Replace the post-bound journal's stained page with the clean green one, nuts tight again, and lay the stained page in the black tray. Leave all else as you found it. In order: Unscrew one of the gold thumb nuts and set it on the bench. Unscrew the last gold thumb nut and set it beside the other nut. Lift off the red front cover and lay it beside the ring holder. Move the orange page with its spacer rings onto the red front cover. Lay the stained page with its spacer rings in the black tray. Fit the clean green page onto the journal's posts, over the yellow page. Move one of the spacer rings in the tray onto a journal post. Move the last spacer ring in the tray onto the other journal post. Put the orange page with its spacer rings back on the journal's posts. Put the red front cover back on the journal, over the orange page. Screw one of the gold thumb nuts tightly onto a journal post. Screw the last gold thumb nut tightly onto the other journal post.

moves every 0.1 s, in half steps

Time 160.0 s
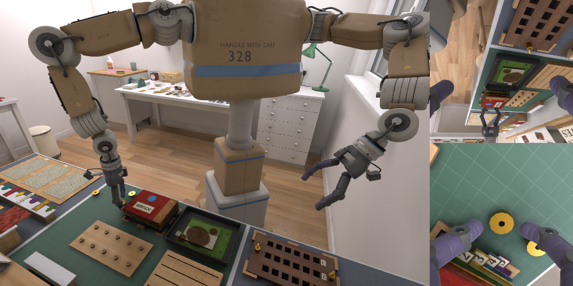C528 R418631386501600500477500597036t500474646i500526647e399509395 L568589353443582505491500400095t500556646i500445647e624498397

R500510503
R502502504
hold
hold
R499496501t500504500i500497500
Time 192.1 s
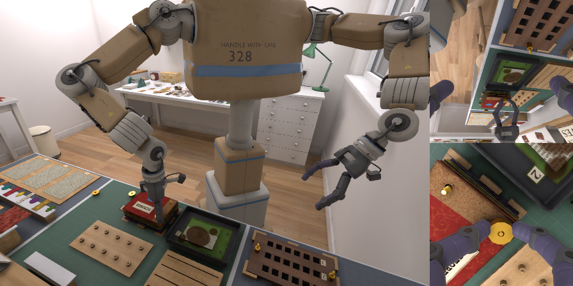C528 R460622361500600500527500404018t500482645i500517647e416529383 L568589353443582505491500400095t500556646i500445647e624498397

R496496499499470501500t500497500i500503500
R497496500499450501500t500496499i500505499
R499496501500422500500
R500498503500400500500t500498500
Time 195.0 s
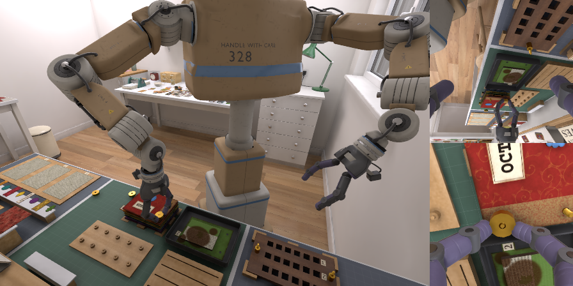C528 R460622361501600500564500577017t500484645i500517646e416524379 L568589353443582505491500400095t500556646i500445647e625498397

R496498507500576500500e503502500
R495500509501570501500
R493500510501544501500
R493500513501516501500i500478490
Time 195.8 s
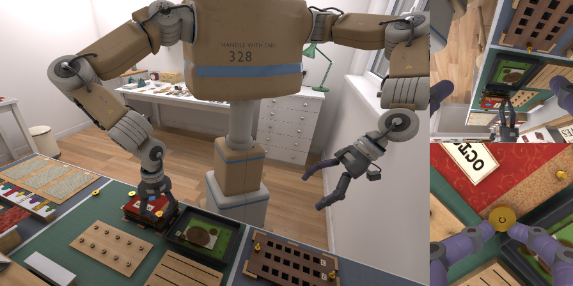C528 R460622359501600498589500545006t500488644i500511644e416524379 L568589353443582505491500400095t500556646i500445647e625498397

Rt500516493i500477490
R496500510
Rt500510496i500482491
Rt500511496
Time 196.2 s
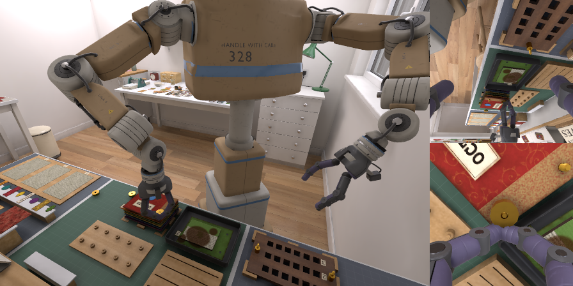C528 R461622358502600498590500544000t500496641i500503641e416524379 L568589353443582505491500400095t500556646i500445647e625498397

hold
Rt500508496
Rt500502498i500492496
Rt500489502i500508502
Rt500478504i500522505
Rt500476504i500526505
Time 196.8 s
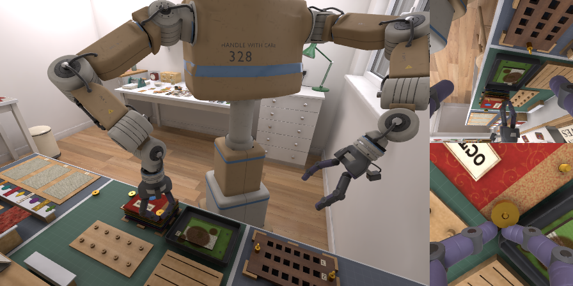C528 R461622359501600498590500544013t500483644i500512644e416524379 L568589353443582505491500400095t500556646i500445647e625498397

Rt500479504i500525505
Rt500493501
Rt500501500i500503500
Ri500497500
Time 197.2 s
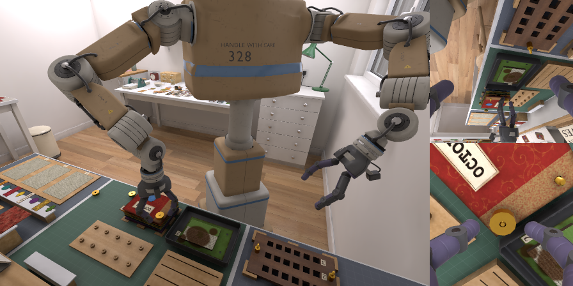C528 R460622360501600499589500545044t500471646i500531648e416524379 L567589353443582505491500400095t500556646i500445647e625498397

Rt500503500i500495499
hold
Rt500501500
Rt500501500i500498500
hold
Rt500501500
Ri500499500
hold
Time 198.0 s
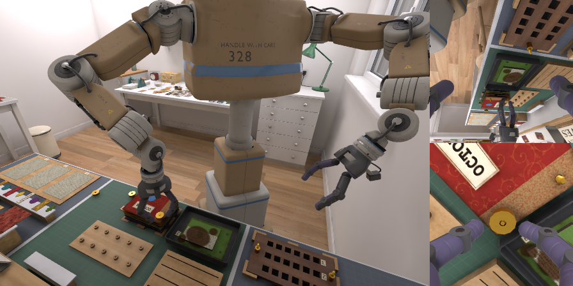C528 R460622360501600499589500545034t500474646i500525647e416524379 L568589353443582505491500400095t500556646i500445647e625498397

hold
R496498513501506501500
R491500522501518501500
R494500519501542501500
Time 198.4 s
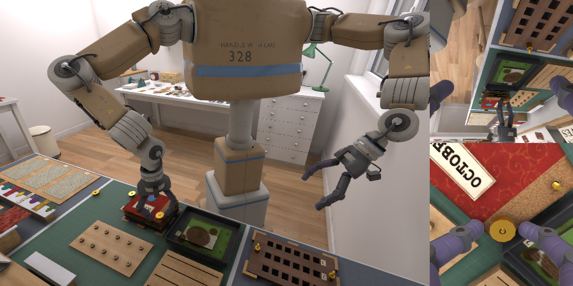C528 R459622362500600499593500536033t500475646i500524647e416524380 L568589353443582505491500400095t500556646i500445647e625498397

R498498511500564500500
R500498506499574501500
R502498504499572501500
R501498501500544500500
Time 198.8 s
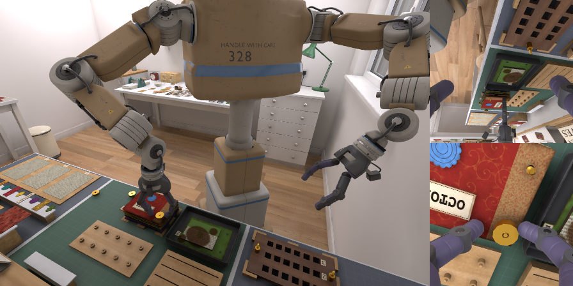C528 R458622363499600499599500486033t500475646i500524647e415526381 L568589353443582505491500400095t500556646i500445647e624498397

R500498503500516500500
hold
hold
R503496500500500500500
R506494497
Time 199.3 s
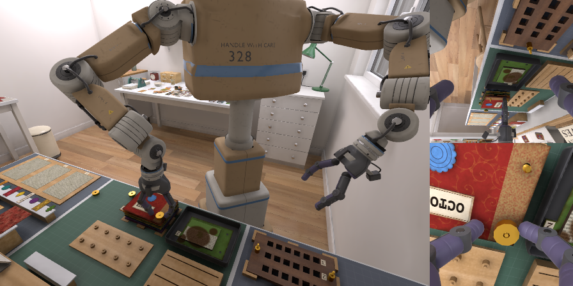C528 R458622363499600499598500483033t500475646i500524647e415526382 L568589353443582505491500400095t500556646i500445647e625498397

R507494496
R505496494
hold
hold
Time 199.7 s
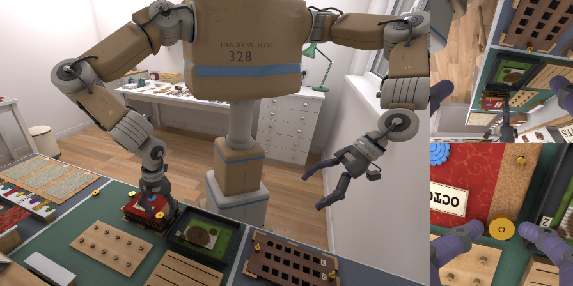C528 R459622361499600499598500482033t500475646i500524647e416526381 L568589353443582505491500400095t500556646i500445647e625498397

hold
Rt500509500i500495500
hold
Rt500504500i500495500
Ri500495500
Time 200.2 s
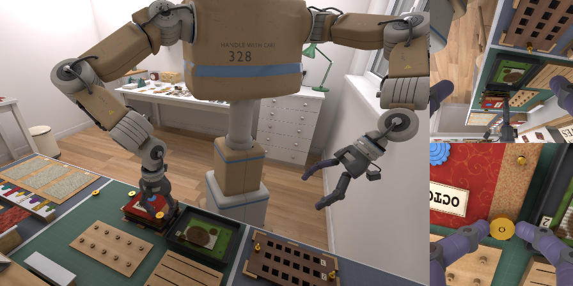C528 R459622361499600499598501483023t500481646i500520647e416526381 L568589353443582505491500400095t500556646i500445647e625498397

Rt500504499i500494498
Rt500512496i500484494
Rt500519492i500475488
Rt500520491i500473487
Ri500473487
Rt500519492
hold
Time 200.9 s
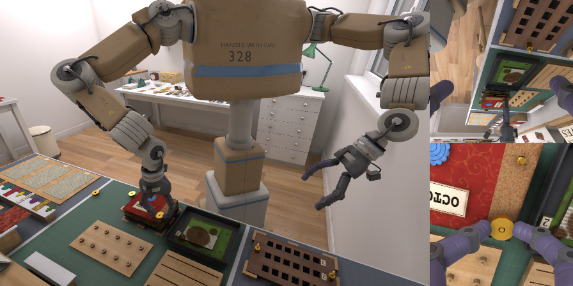C528 R459622361499600499598500483018t500483645i500518646e416526381 L568589353443582505491500400095t500556646i500445647e625498397

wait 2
R501498501
R500498500
hold
R500498500
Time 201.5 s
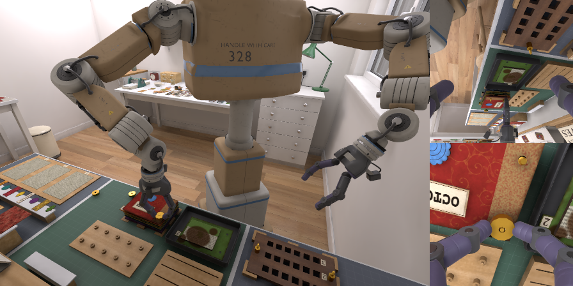C528 R459622361500600499598500483018t500483645i500518646e416526381 L568589353443582505491500400095t500556646i500445647e625498397

R499498501
hold
hold
hold
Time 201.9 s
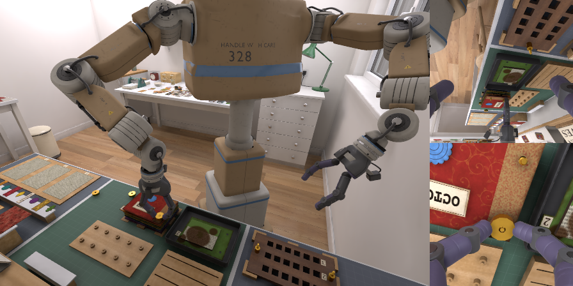C528 R459622361500600499598500483018t500483645i500518646e416526381 L568589353443582505491500400095t500556646i500445647e624498397

R500498503500514500500
R500498503500530500500
R500498503500536500500
R501498501500534500500
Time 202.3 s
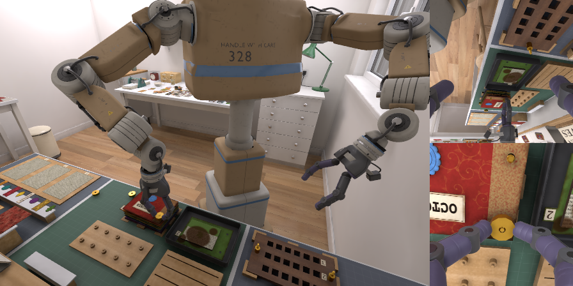C528 R459622361500600500593500463018t500483645i500518646e416526381 L568589353443582505491500400095t500556646i500445647e624498397

R503498503500520500500
hold
hold
R501498501499516501500
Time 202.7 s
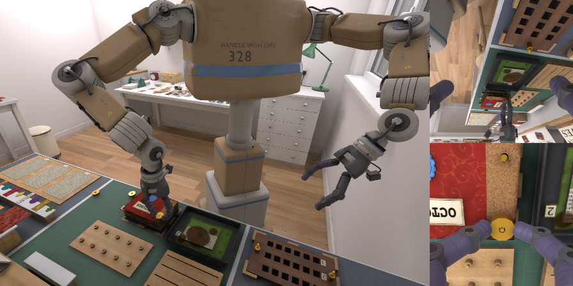C528 R459622361499600500590500457018t500483645i500518646e416527381 L568589353443582505491500400095t500556646i500445647e624498397

R501498501499532501500
R503498503500538500500
R503498503500536500500
R501498501499522499500
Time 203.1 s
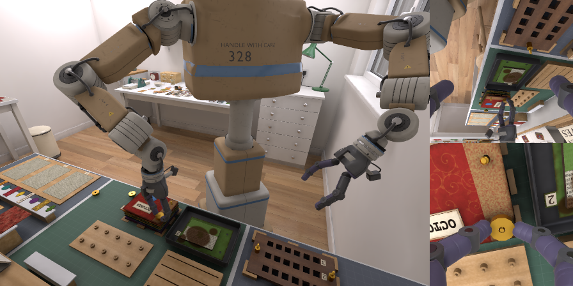C528 R459623361499600500577501436018t500483645i500518646e417528382 L568589353443582505491500400095t500556646i500445647e624498397

hold
R501498501500502500500
hold
hold
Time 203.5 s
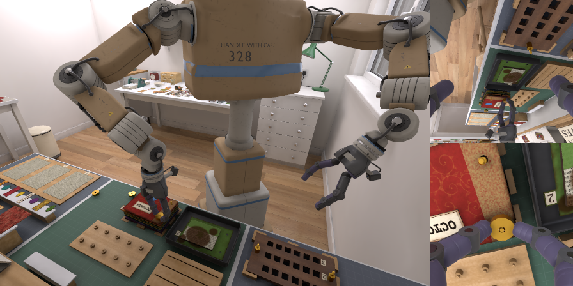C528 R459622361499600500576501435018t500483645i500518646e416528382 L568589353443582505491500400095t500556646i500445647e624498397

hold
Rt500510496i500486495
Rt500501500i500499500
Rt500498500i500502500
R501496501500500500500t500496500i500504500
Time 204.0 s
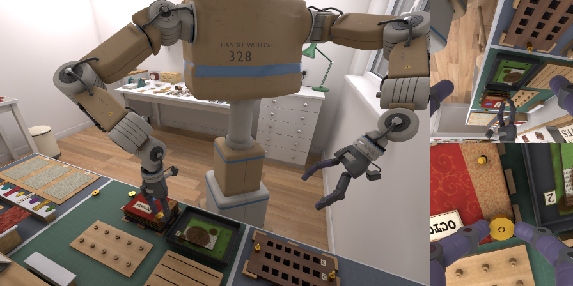C528 R459622361499600500576500435022t500481646i500519646e416528382 L568589353443582505491500400095t500556646i500445647e624498397

R502490504500490500500t500493500i500507500
R502484504500474500500t500492500i500507500
R496472507500446500500t500495500i500504500
R491466513500420500500
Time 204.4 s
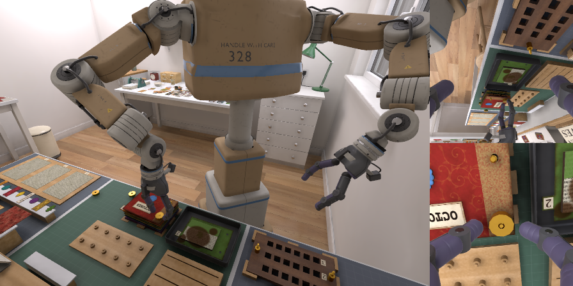C528 R459619361500600500588500453036t500473646i500526646e415526381 L568589353443582505491500400095t500556646i500445647e625498397

R477476528499406501500
R459488544499402501500
R440494564501396501500
R425498580501396501500
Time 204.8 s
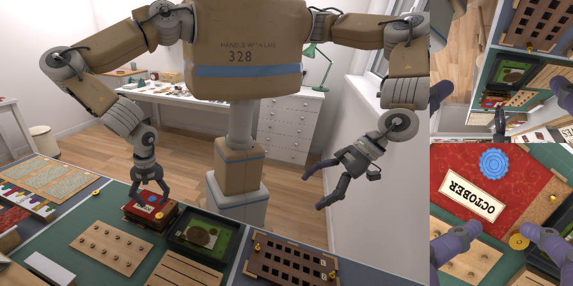C528 R450616370499600499597501524036t500473646i500526646e407519387 L568589353443582505491500400095t500556646i500445647e625498397

R415498588500396500500
R417498586501398499500
R418508585501396499500
R428520575500400500500
